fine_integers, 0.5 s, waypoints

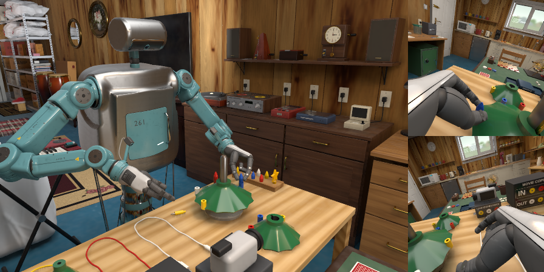R 477 -186 931, 31 76 -57, 93 -37 0, 44, tips 15 6 125, 15 87 126, 6 44 74. L 549 83 910, 47 -66 -58, -81 -58 0, 3, tips 15 -34 124, 16 -59 126, 7 -45 63. Base. Camera 1116 -676 1345, -67 68 -29, 72 70 -2
47709,-18612,93143,-19933,-13463,-10391,4399,1544,632,12484,1512,8697,12578,591,4365,7404,54868,8275,90978,21963,-11255,11349,288,1531,-3396,12435,1570,-5852,12561,661,-4516,6266,0,0,0

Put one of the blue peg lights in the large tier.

47709,-18613,93145,-19932,-13463,-10392,4347,1541,643,12485,1515,8716,12578,592,4364,7477,54868,8275,90678,21961,-11262,11353,53,1614,-4739,12035,1777,-4543,12119,658,-4514,6249,-1,-1,0
